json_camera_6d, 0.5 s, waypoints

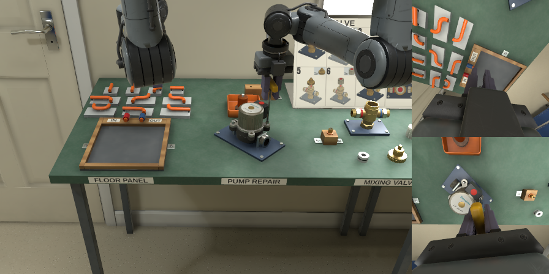R 180 -121 1135, -1 82 57, 98 -10 15, 21. L -143 -163 1183, 0 82 57, 20 56 -81, 16. Base. Camera 701, 0 -83 -56
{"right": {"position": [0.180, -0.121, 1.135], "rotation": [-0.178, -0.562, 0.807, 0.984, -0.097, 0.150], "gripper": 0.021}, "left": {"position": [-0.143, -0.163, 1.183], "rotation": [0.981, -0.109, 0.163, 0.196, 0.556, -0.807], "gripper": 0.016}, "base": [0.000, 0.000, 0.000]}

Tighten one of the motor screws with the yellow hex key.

{"right": {"position": [0.180, -0.121, 1.135], "rotation": [-0.820, -0.331, 0.466, 0.572, -0.461, 0.679], "gripper": 0.015}, "left": {"position": [-0.143, -0.163, 1.183], "rotation": [0.981, -0.109, 0.163, 0.196, 0.556, -0.808], "gripper": 0.016}, "base": [0.000, 0.000, 0.000]}
